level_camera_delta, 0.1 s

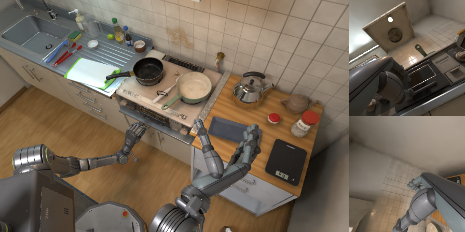R 97 460 245, 5 -14 99, 97 26 -1, 114, tips 18 -13 147, 25 124 148, 5 125 149, -15 125 145, -33 123 122. L -275 1294 703, 60 17 78, -8 99 -15, 23, tips 18 -35 148, 25 -76 149, 5 -77 149, -15 -77 145, -33 -79 130. Camera 1331, -5 85 52, 100 6 0

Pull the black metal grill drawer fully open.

R500500500500500500500 L513508535500500500499t500500500i500500499m499500500r500500500l500500500
